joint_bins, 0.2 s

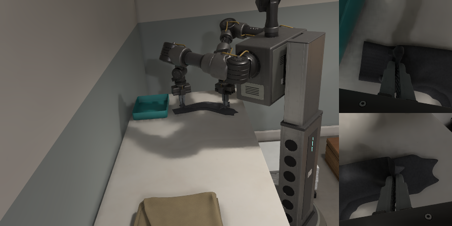R joints 98 1 -115 123 -64 -6 119, 358 -49 45, 0 0 -100, -100 1 0, 4. L joints 97 5 -121 78 -58 10 -48, 590 75 43, 7 -5 -100, -55 -84 0, 5. Torso joints 707. Base. Camera -675 1388 867, 65 -62 -43, -72 -68 -11

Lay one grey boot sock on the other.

127 128 128 128 128 127 129 13 128 128 128 128 128 127 128 15 128 128 128 128
